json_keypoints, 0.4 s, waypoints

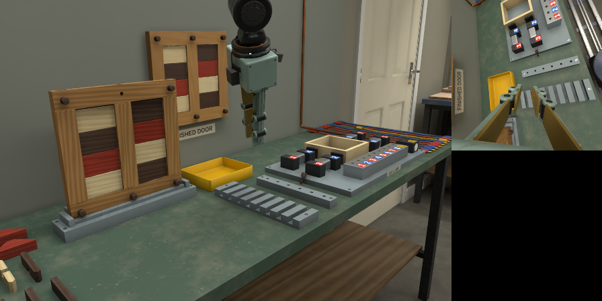R 763 69 172, 25 -31 -92, -89 31 -34, 30. Base. Camera 87 803 412, 71 -65 -28, -69 -73 -3
{"arm": {"points": [733.5, 106.0, 282.6, 785.4, 61.3, 180.8, 741.0, 77.0, 163.7]}, "base": [0.0, 0.0, 0.000]}

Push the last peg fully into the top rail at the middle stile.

{"arm": {"points": [729.8, -37.3, 235.9, 761.8, -75.5, 123.9, 711.9, -73.2, 120.0]}}
